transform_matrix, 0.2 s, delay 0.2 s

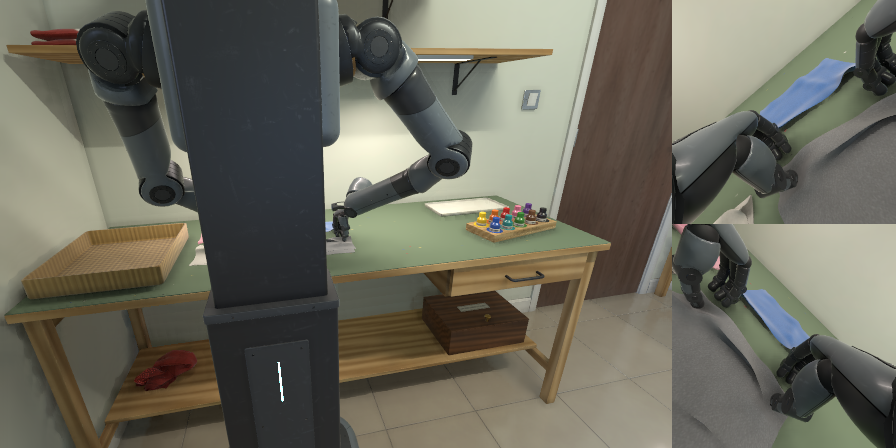R 471 -243 18, 2 0 -100, 98 22 2, 25, tips 17 27 123, 25 68 124, 6 68 124, -15 69 121. L 486 -63 17, 2 -2 -100, -100 4 -2, 26, tips 17 -26 123, 25 -68 124, 6 -68 125, -14 -68 121. Base. Camera -621 -20 489, 92 -17 -36, -19 -98 -2
right matrix: -0.220 0.975 0.017 0.471 0.976 0.219 0.004 -0.243 0.000 0.018 -1.000 0.018; gripper: 0.025; thumb: 0.017 0.027 0.123; index: 0.025 0.068 0.124; middle: 0.006 0.068 0.124; ring: -0.015 0.069 0.121
left matrix: -0.037 -0.999 0.015 0.486 -0.999 0.037 -0.018 -0.063 0.018 -0.016 -1.000 0.017; gripper: 0.026; thumb: 0.017 -0.026 0.123; index: 0.025 -0.068 0.124; middle: 0.006 -0.068 0.125; ring: -0.014 -0.068 0.121
base: 0.000 0.000 0.000

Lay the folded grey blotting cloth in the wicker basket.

right matrix: -0.218 0.976 0.017 0.468 0.976 0.218 0.004 -0.244 0.000 0.017 -1.000 0.017; gripper: 0.024; thumb: 0.016 0.027 0.124; index: 0.025 0.065 0.124; middle: 0.006 0.065 0.124; ring: -0.014 0.065 0.121
left matrix: -0.037 -0.999 0.015 0.484 -0.999 0.037 -0.017 -0.062 0.017 -0.015 -1.000 0.016; gripper: 0.023; thumb: 0.017 -0.028 0.124; index: 0.025 -0.065 0.124; middle: 0.006 -0.064 0.125; ring: -0.014 -0.064 0.121
